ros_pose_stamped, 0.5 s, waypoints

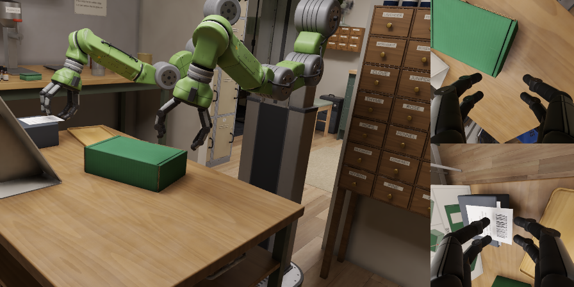R 647 -398 954, 42 0 -91, -91 0 -42, 40, tips 19 -28 146, 18 28 147, -18 28 147, -18 -28 147. L 616 147 1009, 15 -19 -97, -59 77 -24, 70, tips 18 43 146, 18 -43 147, -18 -43 146, -18 42 146. Base. Camera 1255 778 1277, -74 -60 -30, -65 76 9
right_pose: {position: {x: 0.6470, y: -0.3983, z: 0.9536}, orientation: {x: -0.691, y: 0.690, z: -0.150, w: 0.153}}
right_gripper: {position: 0.0404}
right_thumb: {thumb_x: 0.0185, thumb_y: -0.0283, thumb_z: 0.1464}
right_index: {index_x: 0.0184, index_y: 0.0281, index_z: 0.1469}
right_middle: {middle_x: -0.0184, middle_y: 0.0282, middle_z: 0.1466}
right_ring: {ring_x: -0.0184, ring_y: -0.0280, ring_z: 0.1467}
left_pose: {position: {x: 0.6156, y: 0.1469, z: 1.0086}, orientation: {x: -0.318, y: 0.940, z: -0.115, w: 0.041}}
left_gripper: {position: 0.0704}
left_thumb: {thumb_x: 0.0183, thumb_y: 0.0431, thumb_z: 0.1461}
left_index: {index_x: 0.0184, index_y: -0.0432, index_z: 0.1466}
left_middle: {middle_x: -0.0184, middle_y: -0.0428, middle_z: 0.1463}
left_ring: {ring_x: -0.0184, ring_y: 0.0425, ring_z: 0.1463}
base: {forward: 0.0000, left: 0.0000, turn_left: 0.000}

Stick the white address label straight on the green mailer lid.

right_pose: {position: {x: 0.6602, y: -0.3992, z: 0.9459}, orientation: {x: -0.691, y: 0.690, z: -0.152, w: 0.153}}
right_gripper: {position: 0.0219}
right_thumb: {thumb_x: 0.0185, thumb_y: -0.0204, thumb_z: 0.1459}
right_index: {index_x: 0.0184, index_y: 0.0179, index_z: 0.1456}
right_middle: {middle_x: -0.0184, middle_y: 0.0195, middle_z: 0.1452}
right_ring: {ring_x: -0.0184, ring_y: -0.0183, ring_z: 0.1454}
left_pose: {position: {x: 0.6156, y: 0.1468, z: 1.0094}, orientation: {x: -0.318, y: 0.940, z: -0.116, w: 0.041}}
left_gripper: {position: 0.0702}
left_thumb: {thumb_x: 0.0183, thumb_y: 0.0428, thumb_z: 0.1461}
left_index: {index_x: 0.0184, index_y: -0.0426, index_z: 0.1463}
left_middle: {middle_x: -0.0184, middle_y: -0.0424, middle_z: 0.1462}
left_ring: {ring_x: -0.0184, ring_y: 0.0423, ring_z: 0.1463}
